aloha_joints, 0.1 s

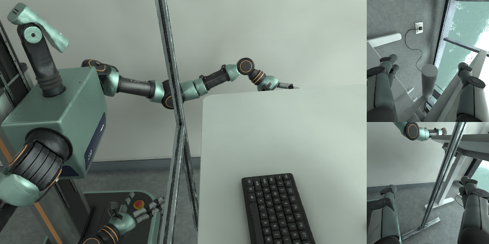R joints -54 31 135 117 -38 -31, 269 -96 537, 51 86 -7, 84 -47 28, 126, tips 0 -75 146, 12 74 147, -12 74 147. L joints 53 17 53 38 -65 160, 805 327 592, 71 -29 -64, 67 0 74, 124, tips 0 73 146, 12 -69 148, -12 -68 147. Torso joints 285. Camera 548 -793 1347, -13 80 -58, 99 7 -13
[0.934, 0.299, 0.929, 0.662, -1.137, 2.787, 0.99, 0.000, 0.073, 0.146, 0.012, -0.069, 0.148, -0.012, -0.068, 0.147, -0.940, 0.535, 2.361, 2.037, -0.667, -0.538, 1.00, 0.000, -0.075, 0.146, 0.012, 0.074, 0.147, -0.012, 0.074, 0.147, 0.285]

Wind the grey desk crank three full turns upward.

[0.929, 0.299, 0.938, 0.661, -1.142, 2.791, 1.00, 0.000, 0.075, 0.146, 0.012, -0.074, 0.146, -0.012, -0.074, 0.147, -0.941, 0.536, 2.362, 2.037, -0.667, -0.537, 1.00, 0.000, -0.075, 0.146, 0.012, 0.074, 0.147, -0.012, 0.074, 0.147, 0.285]
